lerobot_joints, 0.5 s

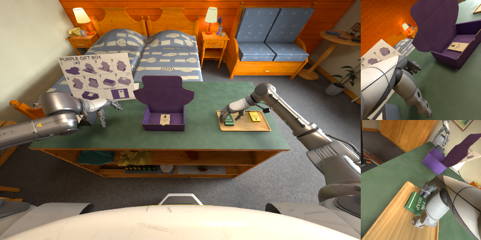R joints 29 51 -24 97 90 -81 -59, 605 -310 31, 0 0 -100, 1 100 0, 66, tips 12 10 134, 25 92 135, 7 92 136, -11 93 131. L joints 19 87 -40 133 43 -43 47, 549 355 129, 4 -2 -100, -93 35 -5, 104, tips 9 10 133, 25 -113 135, 6 -112 135, -11 -113 131. Torso joints 793. Base. Head 0 52. Camera 159 -1 625, 60 0 -80, 0 -100 0
{"right_j1.pos": 29.4, "right_j2.pos": 51.2, "right_j3.pos": -24.1, "right_j4.pos": 97.3, "right_j5.pos": 90.1, "right_j6.pos": -81.4, "right_j7.pos": -59.0, "right_grip.pos": 63, "right_thumb_x.pos": 12.0, "right_thumb_y.pos": 10.3, "right_thumb_z.pos": 134.1, "right_index_x.pos": 24.6, "right_index_y.pos": 92.2, "right_index_z.pos": 135.4, "right_middle_x.pos": 6.6, "right_middle_y.pos": 92.1, "right_middle_z.pos": 135.6, "right_ring_x.pos": -11.2, "right_ring_y.pos": 92.5, "right_ring_z.pos": 131.4, "left_j1.pos": 18.7, "left_j2.pos": 86.7, "left_j3.pos": -40.3, "left_j4.pos": 132.8, "left_j5.pos": 42.6, "left_j6.pos": -43.0, "left_j7.pos": 47.4, "left_grip.pos": 100, "left_thumb_x.pos": 8.7, "left_thumb_y.pos": 10.3, "left_thumb_z.pos": 133.0, "left_index_x.pos": 25.0, "left_index_y.pos": -112.8, "left_index_z.pos": 134.7, "left_middle_x.pos": 6.4, "left_middle_y.pos": -112.4, "left_middle_z.pos": 135.1, "left_ring_x.pos": -11.1, "left_ring_y.pos": -112.6, "left_ring_z.pos": 130.9, "t1.pos": 793.3, "forward.pos": 0.0, "left.pos": 0.0, "turn_left.pos": 0.0, "pan.pos": -0.1, "tilt.pos": 52.1}

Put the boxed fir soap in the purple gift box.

{"right_j1.pos": 29.0, "right_j2.pos": 50.7, "right_j3.pos": -24.5, "right_j4.pos": 96.7, "right_j5.pos": 89.5, "right_j6.pos": -80.8, "right_j7.pos": -59.7, "right_grip.pos": 63, "right_thumb_x.pos": 11.8, "right_thumb_y.pos": 10.0, "right_thumb_z.pos": 134.0, "right_index_x.pos": 24.6, "right_index_y.pos": 92.3, "right_index_z.pos": 135.4, "right_middle_x.pos": 6.7, "right_middle_y.pos": 91.1, "right_middle_z.pos": 135.6, "right_ring_x.pos": -11.2, "right_ring_y.pos": 92.3, "right_ring_z.pos": 131.4, "left_j1.pos": 18.7, "left_j2.pos": 86.7, "left_j3.pos": -40.3, "left_j4.pos": 132.8, "left_j5.pos": 42.6, "left_j6.pos": -43.1, "left_j7.pos": 47.3, "left_grip.pos": 100, "left_thumb_x.pos": 9.0, "left_thumb_y.pos": 10.4, "left_thumb_z.pos": 133.2, "left_index_x.pos": 25.1, "left_index_y.pos": -112.8, "left_index_z.pos": 134.9, "left_middle_x.pos": 6.7, "left_middle_y.pos": -113.2, "left_middle_z.pos": 135.3, "left_ring_x.pos": -11.0, "left_ring_y.pos": -112.8, "left_ring_z.pos": 130.9, "t1.pos": 793.3, "forward.pos": -0.1, "left.pos": 0.0, "turn_left.pos": 0.0, "pan.pos": -0.2, "tilt.pos": 52.0}
